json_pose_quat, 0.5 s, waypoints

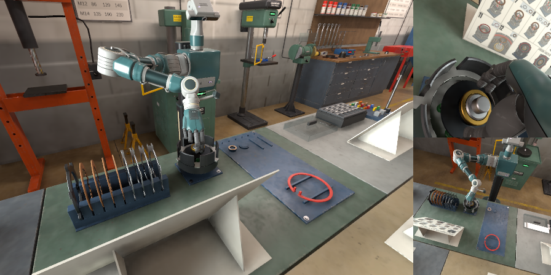R 521 -247 113, 0 0 -100, 94 -34 0, 62, tips 15 9 124, 24 85 126, 6 86 126, -9 41 61, -22 40 54. Base. Camera 1120 -559 524, -75 44 -49, 50 87 2
{"arm": {"position": [0.521, -0.247, 0.113], "rotation": [0.001, 0.819, 0.573, 0.001], "gripper": 0.062, "thumb": [0.015, 0.009, 0.124], "index": [0.024, 0.085, 0.126], "middle": [0.006, 0.086, 0.126], "ring": [-0.009, 0.041, 0.061], "little": [-0.022, 0.040, 0.054]}, "base": [0.000, 0.000, 0.000]}

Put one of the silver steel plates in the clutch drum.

{"arm": {"position": [0.521, -0.247, 0.128], "gripper": 0.063, "thumb": [0.015, 0.008, 0.124], "index": [0.024, 0.086, 0.126], "ring": [-0.010, 0.041, 0.065], "little": [-0.021, 0.039, 0.059]}}
